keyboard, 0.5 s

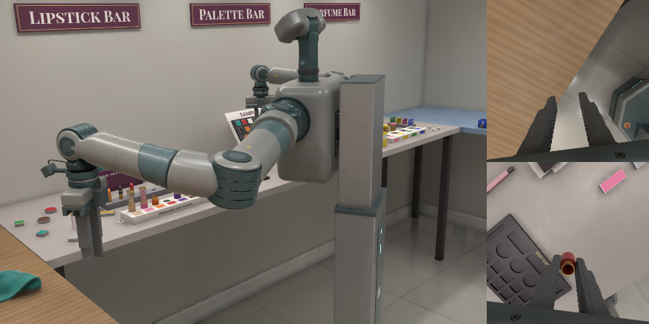R 64 460 2150, 0 100 0, 100 0 -6, 23. L -350 484 1036, 0 100 0, 14 0 99, 36. Base. Camera 622, -1 26 97, 100 3 0

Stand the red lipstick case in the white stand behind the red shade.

R> a84 s84 q10 x23
